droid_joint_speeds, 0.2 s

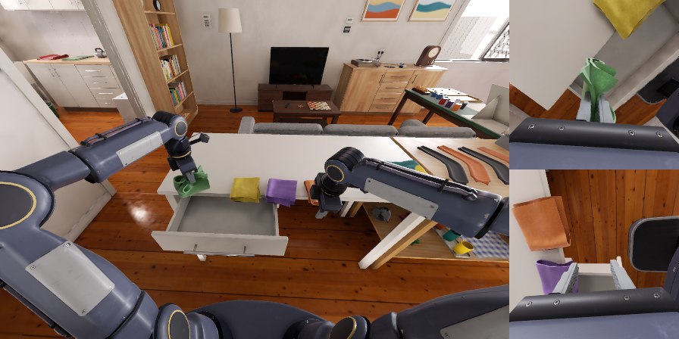R joints 46 17 73 109 -43 70 131, 414 -190 954, 20 0 -98, -98 0 -20, 56. L joints 26 22 43 84 -37 82 -33, 488 261 988, 8 1 -100, -80 -60 -7, 9. Torso joints 406. Base. Camera 56 5 1427, 75 4 -66, 5 -100 0

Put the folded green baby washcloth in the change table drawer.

[0.00, 0.00, 0.00, 0.00, 0.00, 0.00, 0.00, 0.49, -0.01, -0.06, -0.11, 0.02, 0.10, 0.05, 0.46, 0.95, 0.000, 0.000, 0.000, 0.00]
